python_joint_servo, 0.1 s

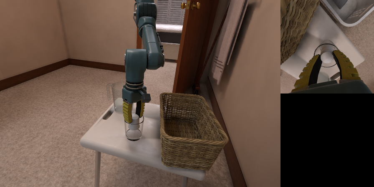R joints -21 -10 48 32 0 -69 -39, 352 72 515, 0 0 -100, 87 -50 0, 37. Torso joints 343. Base. Camera 805 215 871, -86 -23 -46, -28 96 4
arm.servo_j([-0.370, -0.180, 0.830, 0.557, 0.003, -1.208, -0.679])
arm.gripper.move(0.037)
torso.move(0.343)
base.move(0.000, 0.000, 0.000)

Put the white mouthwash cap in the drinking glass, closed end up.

arm.servo_j([-0.369, -0.184, 0.832, 0.559, 0.003, -1.208, -0.679])
arm.gripper.move(0.034)
